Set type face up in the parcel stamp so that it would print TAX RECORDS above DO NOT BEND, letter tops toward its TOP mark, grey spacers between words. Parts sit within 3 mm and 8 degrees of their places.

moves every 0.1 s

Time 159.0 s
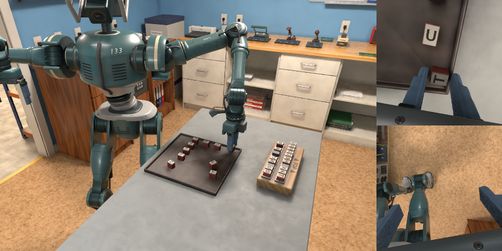C530 R340608477500600501400500509110e287574526 L547653468500600500552500585032e553558532

L500502500500500500484
hold
hold
hold
L500499500
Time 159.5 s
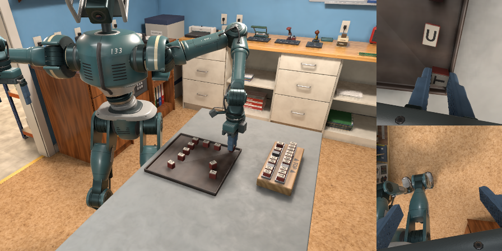C530 R340608477500600501400500509110e287574526 L547653468500600500552500585023e553559531

L500492500500500500491
L500484500
L500471499
L501462499500499500500e495493515
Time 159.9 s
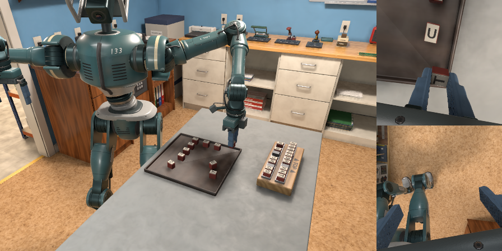C530 R340608477500600501400500509110e287574525 L547646468500600500552500585023e552556534

L503468498500496500500
L507479495500490500500
L516490489501479500500
L523498483501469500500
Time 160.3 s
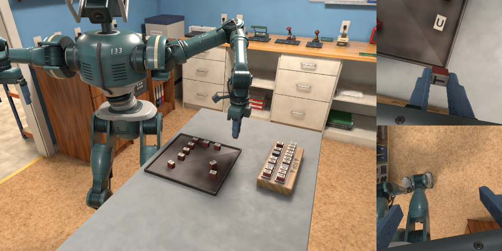C530 R340608477500600501400500509110e287574525 L551636466500600500537500593023e551556536

L528501478500461499500
L532501476500456499500
L534500476499455499500
L534501476499454498500
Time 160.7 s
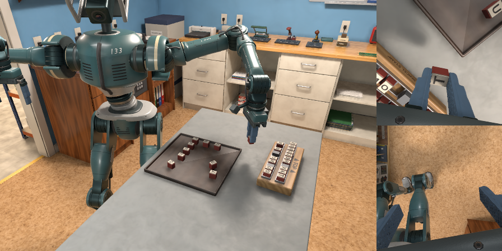C530 R340608477500600501400500509110e287574526 L564636456499600500477500597023e554561527

L533501475500454498500
L532501476500456499500
L528503479500461499500
L523504484500469499500
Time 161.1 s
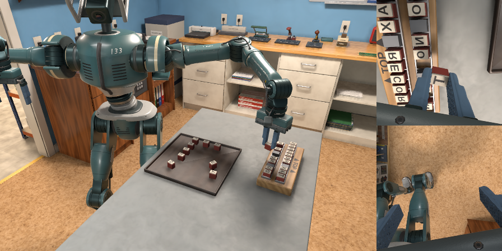C530 R340608477500600501400500509110e287574526 L577637446499600500423499564023e556570517

L515504490500480499500
L508503494499490499500
L502501497499496499500
L501500499500499499500
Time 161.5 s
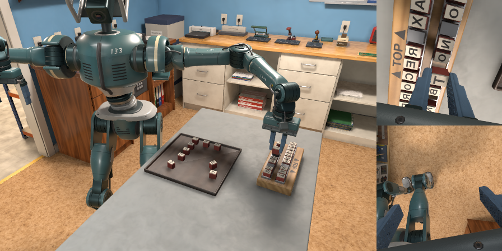C530 R340608477500600501400500509110e287574526 L582638444500600500412500547023e556575513

L500500500
hold
L500501500
L500507500
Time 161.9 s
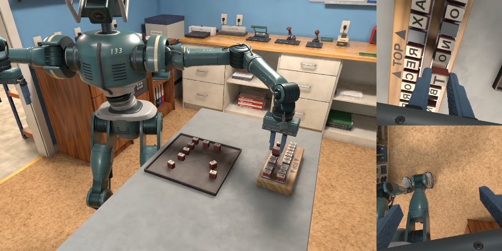C530 R340608477500600501400500509110e287574525 L582638443500600500412500547023e556575513

L500513501
L500515501
L501514500
L500511500
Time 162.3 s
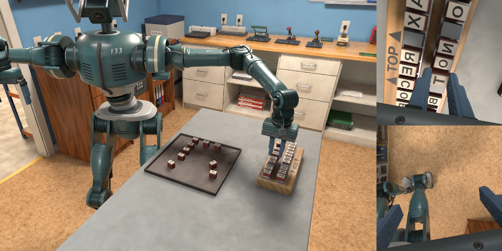C530 R340608477500600501400500509110e287574525 L582644444500600500412500547023e556576513

L500508500
hold
hold
hold
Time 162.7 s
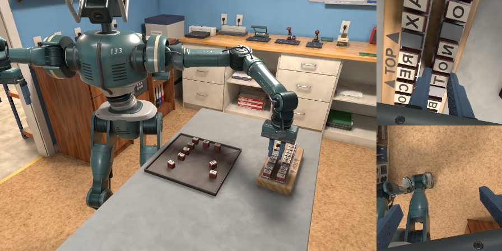C530 R340608477500600501400500509110e287574526 L582646443500600500412500547023e556576512

L500501500500500500510
L500501500500500500509
hold
hold
L500499500
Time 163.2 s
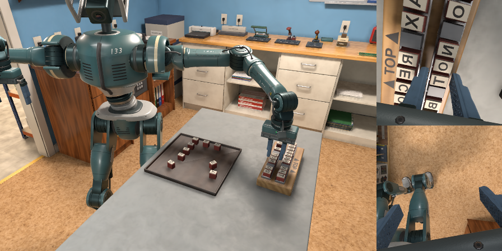C530 R340608477500600501400500509110e287574525 L582646444500600500412500547032e556576512

L500494500
L500488500
L497483500500499500500
L492483500500496500500
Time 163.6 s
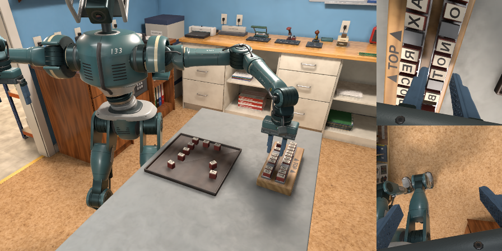C530 R340608477500600501400500509110e287574525 L581641444500600500411500546032e556575513

L481489499500489500500
L468496499500482500500
L455500499500476500500
L447500499500471500500e500496506
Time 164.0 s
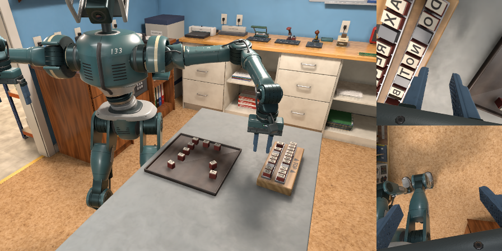C530 R340608477500600501400500509110e287574525 L566639443500600500402500519032e556571516

L444500499500469500500e500500501
L442500498500468500500e500503497
L442501498500468500500e500507493
L444504499500468500500e501514490
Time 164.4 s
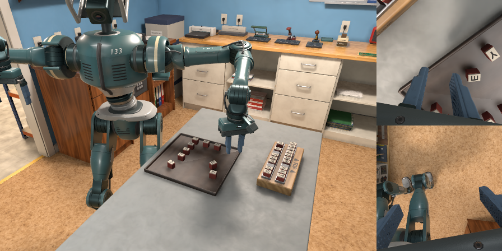C530 R340608477500600501400500509110e287575525 L541639442500600500404500474032e556572515

L452510499500472500500
L461515499499478500500
L474516500500486500500
L487511500500492500500
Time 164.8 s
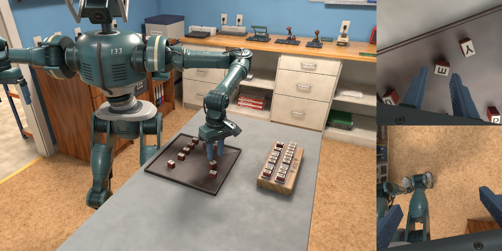C530 R340608477500600501400500508110e287575525 L527645442501600500415500448032e556578511

L495505500
hold
hold
hold
L500505499
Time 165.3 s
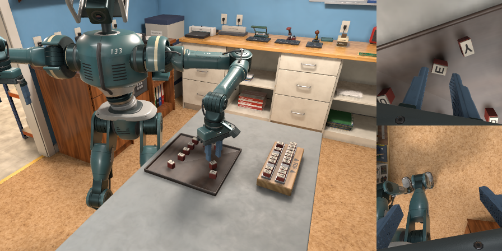C530 R340608477500600501400500509110e287575525 L526646442500600500415500447032e556579510

L500510499
L500514500500501501500
L501515500
L500512500500500500500
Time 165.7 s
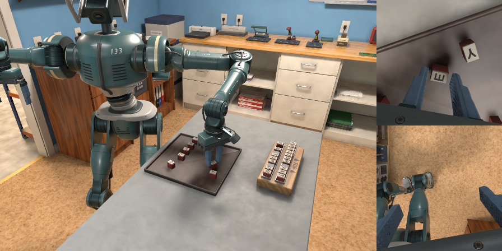C530 R340608477500600501400500509110e287575525 L527651442500600500415500447032e555580509

L500508500
hold
L500501501500500500484
hold
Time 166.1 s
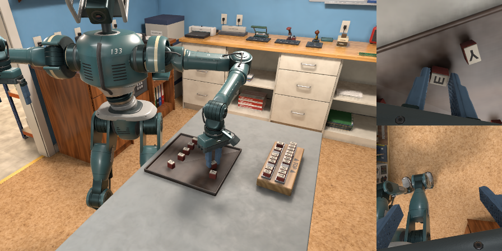C530 R340608477500600501400500509110e287575525 L526653442500600500415500447024e555581509

L500500500
hold
L500499500
L500493500500500500492
L500484500
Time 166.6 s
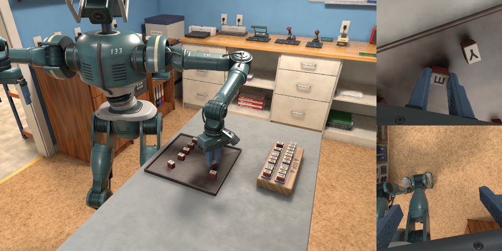C530 R340608477500600501400500509110e287575525 L526652442500600500415500447023e555581509

L500471499
L501463499500499500500
L505468501500496500500
L511479503500490500500
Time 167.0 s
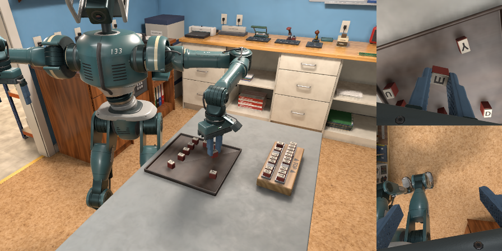C530 R340608477500600501400500509110e287575525 L527639442500600500417500445023e556577511

L523491505501478500500
L535497508501466500500
L544500511500458499500
L549500512500454499500
